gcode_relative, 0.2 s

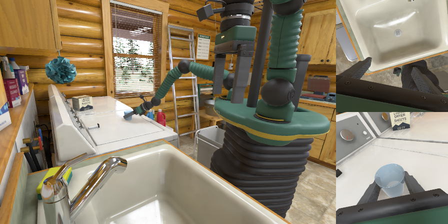R 736 -443 33, 82 -28 -50, -33 -94 -1, 60. L 366 411 358, 0 0 -100, 0 -100 0, 110. Base. Camera 550 819 423, -9 -96 -27, -100 9 4

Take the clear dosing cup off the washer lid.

T1 G91 G1 X-0.2 Y-0.2 Z6.8 A0.0 B0.0 C0.0 S59.3
